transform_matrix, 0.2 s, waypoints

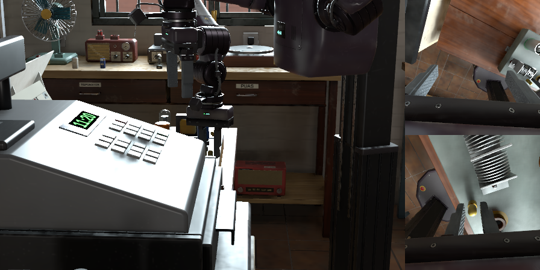R 359 40 87, -1 0 -100, 81 -59 -1, 24. L 508 301 314, 0 0 -100, -2 -100 0, 110. Base. Camera 852 1579 561, -28 -92 -26, -96 29 0
right matrix: 0.589 0.808 -0.009 0.359 0.808 -0.589 0.000 0.040 -0.005 -0.007 -1.000 0.087; gripper: 0.024
left matrix: 1.000 -0.018 -0.001 0.508 -0.018 -1.000 0.001 0.301 -0.001 -0.001 -1.000 0.314; gripper: 0.110
base: 0.000 0.000 0.000

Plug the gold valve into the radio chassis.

right matrix: 0.589 0.808 -0.008 0.360 0.808 -0.589 0.001 0.040 -0.004 -0.007 -1.000 0.098
